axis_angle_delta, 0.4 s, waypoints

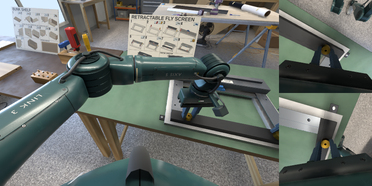R 303 -477 54, 0 1 -100, -98 -22 0, 25. L 383 -188 55, 1 0 -100, -3 100 0, 25. Base. Head 0 45. Camera 112 1 439, 71 0 -70, 0 -100 0

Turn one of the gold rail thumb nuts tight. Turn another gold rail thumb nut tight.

right position: 0.2 -0.2 0.0; rotation: 0.00 0.00 -1.00 51.5; gripper: 2.0
left position: -0.6 -0.2 0.0; rotation: -0.01 0.01 -1.00 51.4; gripper: 1.9
base: 0.0 0.0 0.0
head: 0.0 -0.1
